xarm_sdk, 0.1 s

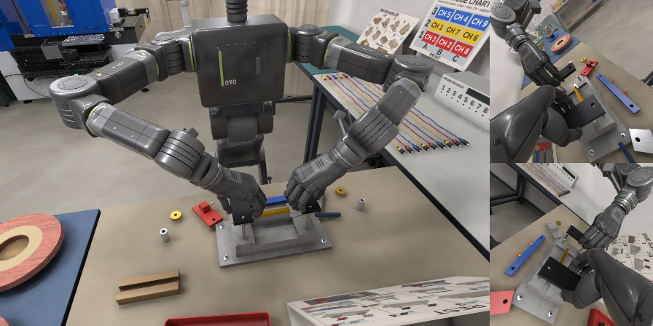R 470 -79 155, -4 1 -100, -2 100 1, 40, tips 15 20 124, 21 75 126, 4 75 125, -12 75 122, -27 72 109. L 469 83 155, -5 -1 -100, 2 100 -1, 40, tips 15 -18 124, 21 -73 126, 4 -73 125, -13 -73 122, -28 -68 110. Base. Camera 895 -127 638, -77 11 -63, 17 98 -3
right.set_servo_cartesian([470.2, -78.6, 154.9, 179.4, -2.2, -178.9])
right.set_gripper_position(353)
right.move_thumb(14.5, 20.5, 124.4)
right.move_index(21.1, 75.2, 125.6)
right.move_middle(4.2, 75.5, 125.3)
right.move_ring(-12.3, 75.4, 121.6)
right.move_little(-27.2, 72.2, 108.8)
left.set_servo_cartesian([469.4, 82.5, 155.1, -179.6, -2.7, 178.9])
left.set_gripper_position(353)
left.move_thumb(14.8, -18.2, 124.4)
left.move_index(21.1, -73.1, 125.6)
left.move_middle(4.0, -73.1, 125.4)
left.move_ring(-12.9, -73.3, 121.5)
left.move_little(-27.8, -68.5, 109.6)
base.move(0.0, 0.0, 0.0)

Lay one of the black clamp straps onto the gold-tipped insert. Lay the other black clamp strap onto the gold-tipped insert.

right.set_servo_cartesian([469.6, -78.6, 135.7, 179.4, -2.2, -178.9])
right.set_gripper_position(221)
right.move_thumb(15.5, 55.5, 112.4)
right.move_index(20.7, 54.7, 120.6)
right.move_middle(4.4, 64.5, 122.3)
right.move_ring(-11.9, 69.3, 120.6)
right.move_little(-27.1, 72.1, 108.8)
left.set_servo_cartesian([469.0, 82.5, 135.9, -179.6, -2.2, 179.0])
left.set_gripper_position(220)
left.move_thumb(16.8, -52.2, 113.5)
left.move_index(20.5, -54.7, 121.0)
left.move_middle(4.1, -61.8, 122.1)
left.move_ring(-12.4, -69.8, 120.9)
left.move_little(-27.7, -68.3, 109.6)
